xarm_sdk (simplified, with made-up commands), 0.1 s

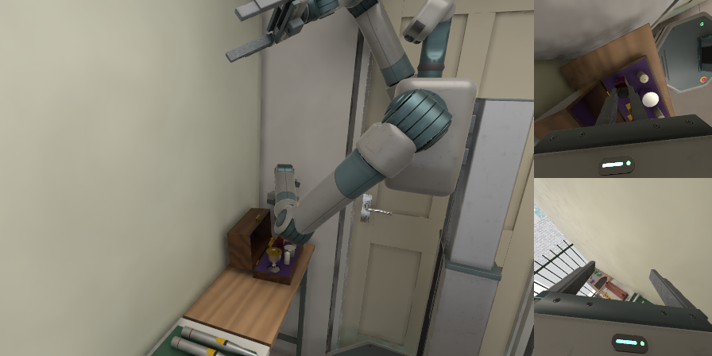R 450 352 776, 49 76 -42, 59 -65 -48, 128. L 509 -99 95, 1 0 -100, -98 17 0, 24. Camera 83 956 661, 41 -87 -28, -90 -43 3
right.set_servo_cartesian([450.4, 352.4, 776.1, -131.5, -50.4, 1.4])
right.set_gripper_position(850)
left.set_servo_cartesian([509.1, -99.0, 95.4, -179.7, 0.1, -100.0])
left.set_gripper_position(160)

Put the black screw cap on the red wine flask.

left.set_servo_cartesian([508.9, -98.5, 94.6, -179.7, 0.1, -128.4])
left.set_gripper_position(137)
